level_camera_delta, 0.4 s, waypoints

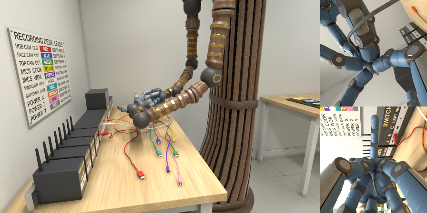R -120 268 1145, -77 12 -62, 50 71 -49, 7, tips 0 -11 178, 13 0 182, 2 16 178, -17 -1 179. L -145 270 1138, -17 -6 98, 12 99 9, 7, tips 0 12 161, 128 0 172, 1 -14 162, -116 0 177. Base. Camera 436, -1 25 97, 100 3 0

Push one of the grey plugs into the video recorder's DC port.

R500498497499499500510t500489500i507500496m498506500r495501499 L500501503500500500493t500499500i501500499m498512491r500500500 B500500500
